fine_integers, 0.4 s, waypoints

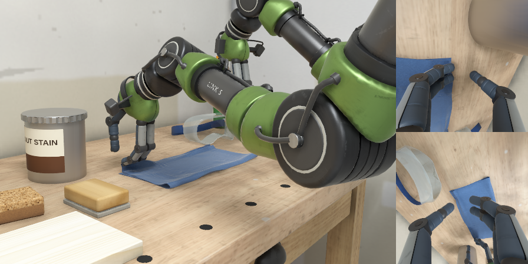R 660 -241 131, 9 1 -100, -95 31 -8, 28, tips 0 -23 146, 12 22 146, -12 22 146. L 726 26 40, 40 0 -92, 92 2 40, 28, tips 0 23 146, 12 -22 147, -12 -22 147. Camera 94 594 247, 60 -77 -19, -79 -62 2
66012,-24089,13137,-18016,24832,-715,2786,0,-2318,14573,1151,2192,14609,-1152,2163,14645,72565,2613,4041,19746,20113,4142,2812,0,2319,14565,1151,-2198,14685,-1152,-2208,14672

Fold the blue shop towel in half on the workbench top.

66007,-24086,13136,-18002,24819,-833,2865,0,-2329,14535,1151,2231,14585,-1152,2236,14693,74141,2663,2305,19703,20086,4176,2778,0,2327,14522,1151,-2245,14698,-1152,-2180,14664
